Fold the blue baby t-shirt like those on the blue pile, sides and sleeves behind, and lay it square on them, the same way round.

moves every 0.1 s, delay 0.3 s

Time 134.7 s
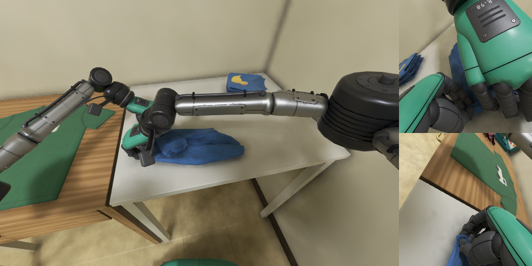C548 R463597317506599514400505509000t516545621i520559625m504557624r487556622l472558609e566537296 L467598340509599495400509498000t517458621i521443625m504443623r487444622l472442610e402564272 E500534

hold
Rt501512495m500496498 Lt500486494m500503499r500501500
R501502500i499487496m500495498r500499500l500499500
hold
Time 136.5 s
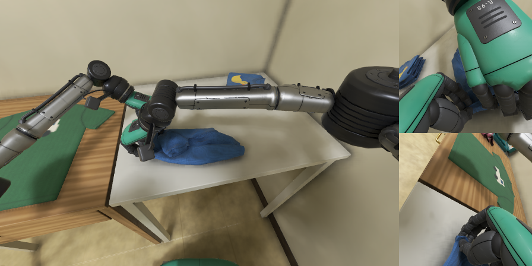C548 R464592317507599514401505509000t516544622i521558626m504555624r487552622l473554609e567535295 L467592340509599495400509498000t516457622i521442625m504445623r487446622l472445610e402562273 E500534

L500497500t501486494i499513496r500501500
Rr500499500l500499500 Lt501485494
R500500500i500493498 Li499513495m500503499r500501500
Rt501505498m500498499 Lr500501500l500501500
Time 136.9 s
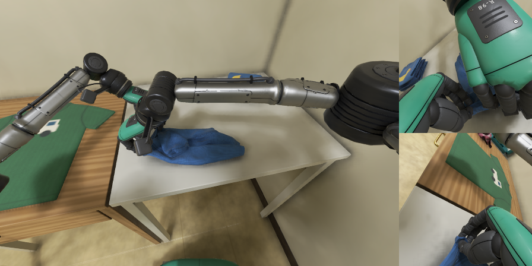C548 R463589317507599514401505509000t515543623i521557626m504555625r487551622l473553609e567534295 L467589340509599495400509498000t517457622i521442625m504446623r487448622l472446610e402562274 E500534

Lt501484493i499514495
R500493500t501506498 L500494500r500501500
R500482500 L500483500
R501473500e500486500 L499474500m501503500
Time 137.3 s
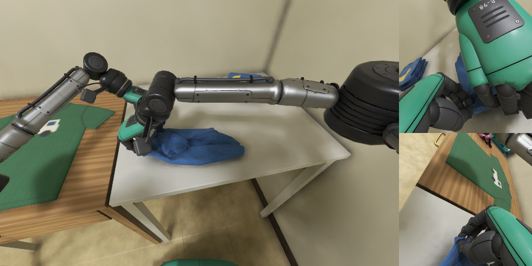C548 R463589317507599514401505509000t515542623i521556626m504554625r487550622l473552609e567534295 L467589340509599495400509498000t517457622i522442626m504447623r487448622l472447610e402562273 E500534

R501470499e501484499 L499472500
R500470499e500485499 L499473500l500501500
R500470500 L499472501t501483493i499514495r500501500
R500471500 L499473501
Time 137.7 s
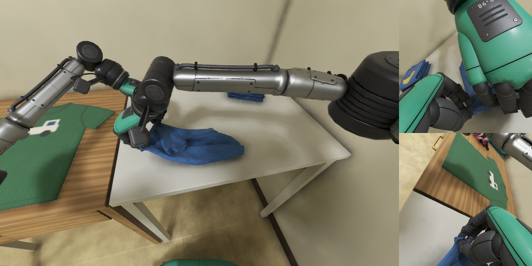C548 R464580317507599514401505509000t515543623i521556626m504554625r487550622l473552609e567529295 L467580340509599495400509498000t517457623i521442626m504447624r487449622l472447610e402559275 E500534

R500470500 L500472501
R500470500 L500473500i499515494m500504498r500501500
R500470499 L499473500t501482492l501501500
R501471499e498486498 L499473500
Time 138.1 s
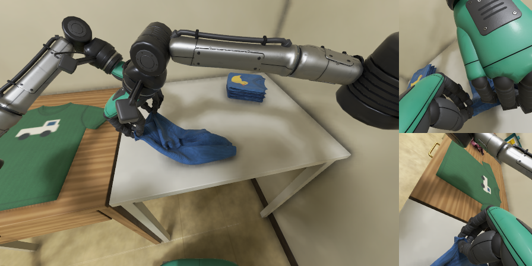C548 R464566317506599514401505509000t515543623i521556626m504554625r487550622l473552609e567524295 L467567341509599495400509498000t517457623i521442626m505447624r487450622l472448610e403554278 E500534

R501472500e497486498 L499473500
R500473500e497488498 L499474500
R500474499e496489498 L499474501
R500473500e498488497 L499474500
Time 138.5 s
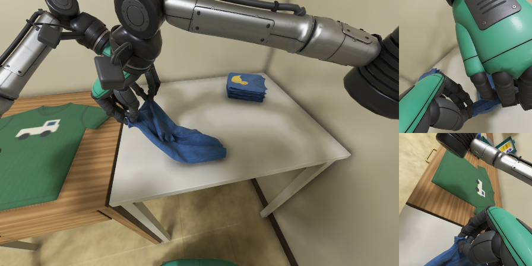C548 R464554316506599514401505509000t515543623i521556626m504554625r487550622l473552609e566519294 L466556341509599495400509498000t517457623i521442626m504447624r487451622l473449610e405550280 E500534

R501474500 L500474500
R501474500 L500475500
R500474500 L500474500
R500473500 L499474500
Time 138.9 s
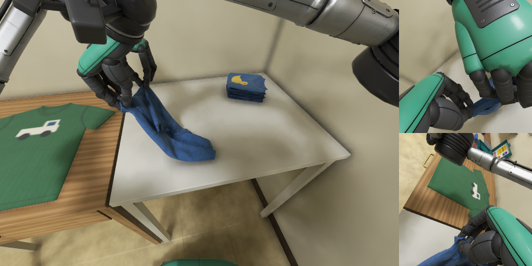C548 R464545317506599514401505509000t515543623i521556626m504554625r487550622l473552609e565514293 L466547341509599495400509498000t517457623i521442626m504447624r487451622l473449610e407545283 E500534

R500473499 L499474500
R501474499 L499474500e504483504
R500474500e494486495 L499474500
R500474500 L499474500
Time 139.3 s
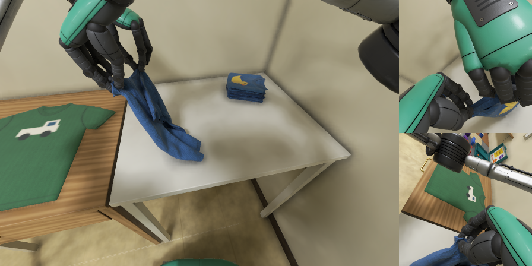C548 R464534317506599514401505509000t515543623i521556626m504554625r487550622l473552609e562510292 L466537341509599494400509498000t517457623i521442626m504447624r487451622l473449610e409539285 E500534

R500472500 L499474500
R501474499 L499475500
R501474500 L499474500
R500474500 L500474500e505478501
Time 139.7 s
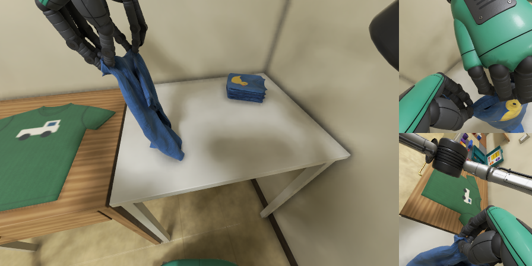C548 R464522317506599513401505509000t515543623i521556626m504554625r487550622l473552609e560505291 L465525341509599494400509498000t517457623i521442626m504447624r487451622l473449610e412532287 E500534

R500473500e491486493 L499474500e504476499
R500479499 L499479500
R500488499 L500488499
hold
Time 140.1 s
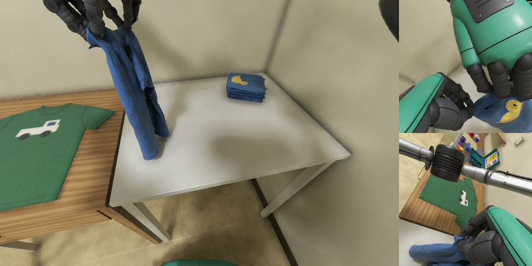C548 R464512316507599513401505509000t515543623i521556626m504554625r487550622l473552609e556500288 L465515341509599494400509498000t517457623i521442626m504447624r487451622l473449610e414523287 E500534

hold
hold
hold
hold
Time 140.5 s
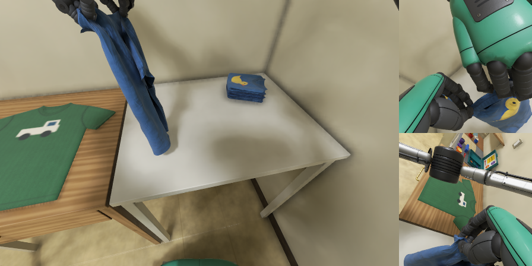C548 R464509317506599513401505509000t515543623i521556626m504554625r487550622l473552609e555499287 L465513341509599494400509498000t517457623i521442626m504447624r487451622l473449610e415521288 E500534

hold
hold
hold
hold
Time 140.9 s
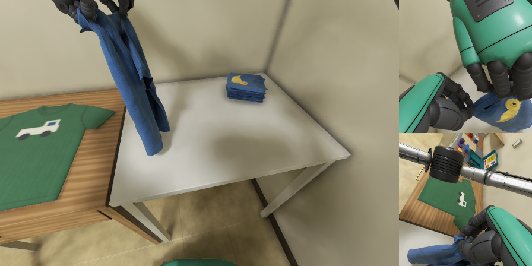C548 R464509316506599514401505509000t515543623i521556626m504554625r487550622l473552609e555499287 L465513341509599494400509498000t517457623i521442626m504447624r487451622l473449610e415521288 E500534

hold
hold
hold
hold
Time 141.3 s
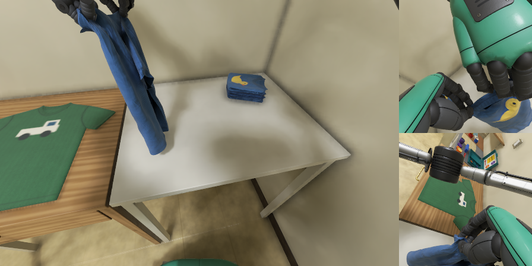C548 R464509316506599514401505509000t515543623i521556626m504554625r487550622l473552609e555499287 L465513341509599494400509498000t517457623i521442626m504447624r487451622l473449610e415521288 E500534

hold
hold
hold
hold
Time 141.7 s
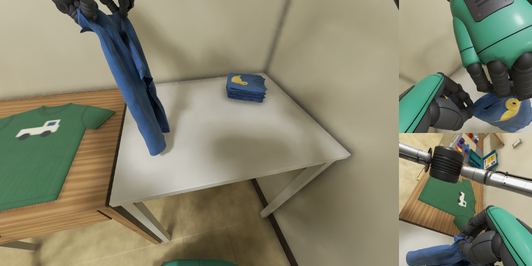C548 R464509317506599514401505509000t515543623i521556626m504554625r487550622l473552609e555499287 L465513341509599494400509498000t517457623i521442626m504447624r487451622l473449610e415521288 E500534

hold
hold
hold
hold
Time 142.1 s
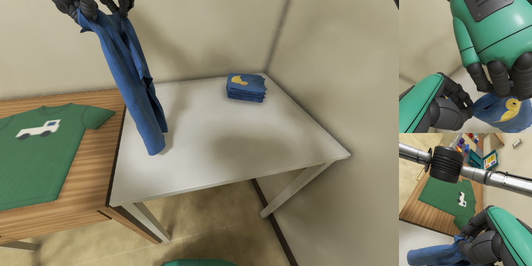C548 R464509317506599514401505509000t515543623i521556626m504554625r487550622l473552609e555499287 L465513341509599494400509498000t517457623i521442626m504447624r487451622l473449610e415521288 E500534

hold
hold
hold
hold
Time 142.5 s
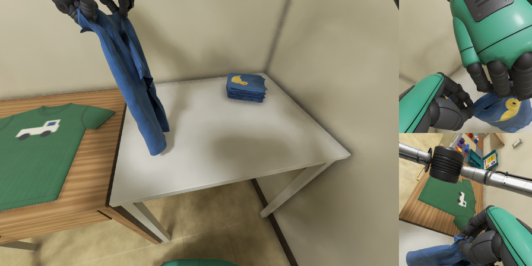C548 R464509317506599514401505509000t515543623i521556626m504554625r487550622l473552609e555499287 L465513341509599494400509498000t517457623i521442626m504447624r487451622l473449610e415521288 E500534

hold
hold
hold
hold
hold
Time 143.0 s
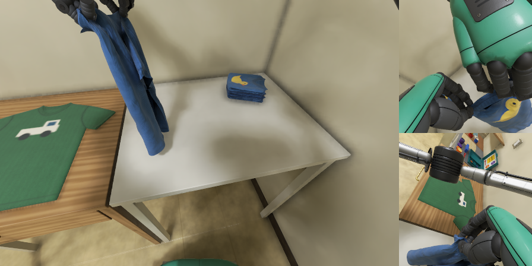C548 R464509317506599514401505509000t515543623i521556626m504554625r487550622l473552609e555499287 L465513341509599494400509498000t517457623i521442626m504447624r487451622l473449610e415521288 E500534

hold
R514499500 L513499500
R527499500 L526499500500500499500
R536499500 L535499500
R535499499 L536500500501500499500
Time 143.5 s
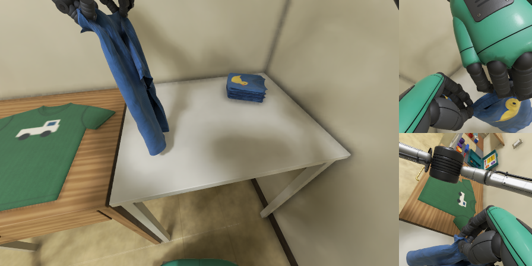C548 R466509316507599514401505509000t515543623i521556626m504554625r487550622l473552609e557499288 L467513341509599494400509498000t517457623i521442626m504447624r487451622l473449610e417521288 E500534

R533499499e529504498 L534500499501500498500
R532500499e529503496 L532500499
R533500499 L532499499
R534500500 L533499499500500499500
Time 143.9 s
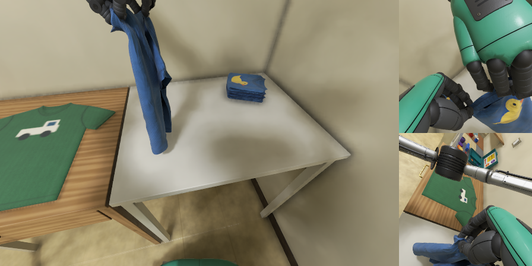C548 R478509316506599514401505509000t515543623i521556626m504554625r487550622l473552609e569502288 L479513341510599495401510498000t517457623i521442626m504447624r487451622l473449610e422521291 E500534

R534499500 L533499499500500498500e514495504
R533499499 L533500499
R532499499 L532499499501500498500
R532499499 L532500499
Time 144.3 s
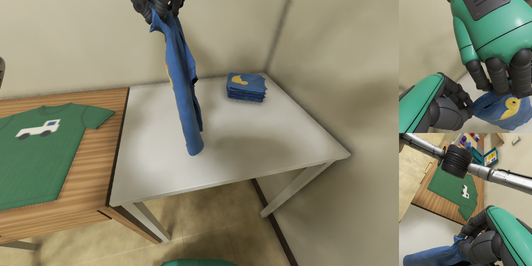C548 R494509316506599514401505509000t515543623i521556626m504554625r487550622l473552609e581504286 L494513341512599495401512499000t517457623i521442626m504447624r487451622l473449610e428520292 E500534

R531500500 L531500500
R530500500e521504490 L530500500500499499500
R529501499499500499500 L528500500
R528500499 L527501499500500499500
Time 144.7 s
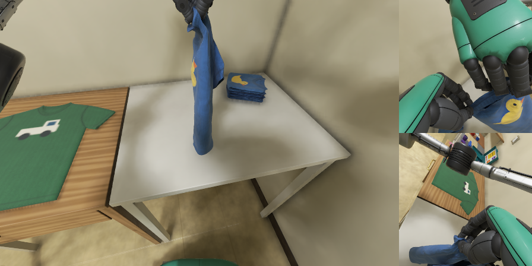C548 R506509316506599514401505509000t515543623i521556626m504554625r487550622l473552609e591508283 L506513341514599495401514499000t517457623i521442626m504447624r487451622l473449610e436519294 E500534

R527500499500500499500 L528501499
R528500499500500499500 L529501499500500499500
R528501500 L528501499
R528501500 L528501499501500499500
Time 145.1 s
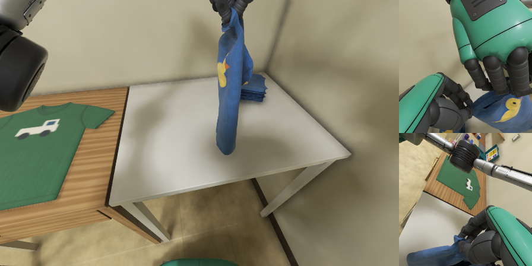C548 R518509316507599513401506509000t515543623i521556626m504554625r487550622l473552609e599509279 L518513340515599495401515498000t517457623i521442626m504447624r487451622l473449610e444517294 E500534

R528501499500500499500 L528501499
R528501499e514503488 L528500499500500499500e520489496
R528501499500500498500e514502488 L528500500e518485493
R528500499e513503488 L528500499e519485492
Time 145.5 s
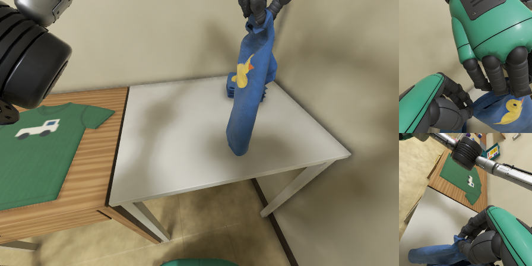C548 R529510315508599513401506509000t515543623i521556626m504554625r487550622l473552609e605513275 L530513340516599495401516499000t517457623i521442626m504447624r487451622l473449610e453516294 E500534

R528501500 L528501499501500499500e522489493
R527501500 L527501500501500498500e524492493
R519502500 L519501500
R511502499 L511502499
